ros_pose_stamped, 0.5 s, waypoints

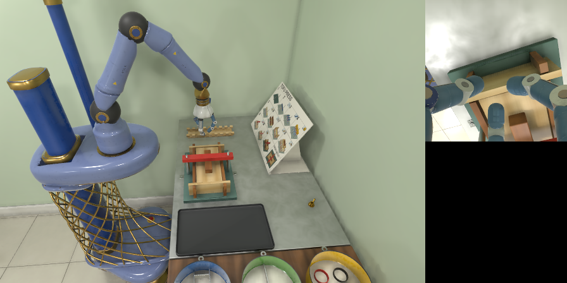R 444 100 143, 1 2 -100, 66 -76 -1, 27, tips 0 -23 145, 18 10 145, -18 10 145. Base. Camera 420 -879 817, 5 80 -60, 100 -8 -2
pose: {position: {x: 0.4437, y: 0.0997, z: 0.1434}, orientation: {x: -0.937, y: -0.350, z: -0.007, w: 0.006}}
gripper: {position: 0.0266}
thumb: {thumb_x: 0.0000, thumb_y: -0.0226, thumb_z: 0.1454}
index: {index_x: 0.0181, index_y: 0.0104, index_z: 0.1451}
middle: {middle_x: -0.0177, middle_y: 0.0103, middle_z: 0.1452}
base: {forward: 0.0000, left: 0.0000, turn_left: 0.000}

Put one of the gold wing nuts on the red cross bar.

pose: {position: {x: 0.4419, y: 0.2416, z: 0.1419}, orientation: {x: -0.785, y: -0.620, z: -0.005, w: 0.000}}
gripper: {position: 0.0249}
thumb: {thumb_x: 0.0000, thumb_y: -0.0216, thumb_z: 0.1469}
index: {index_x: 0.0186, index_y: 0.0110, index_z: 0.1467}
middle: {middle_x: -0.0191, middle_y: 0.0109, middle_z: 0.1468}
base: {forward: 0.0002, left: 0.0001, turn_left: 0.000}
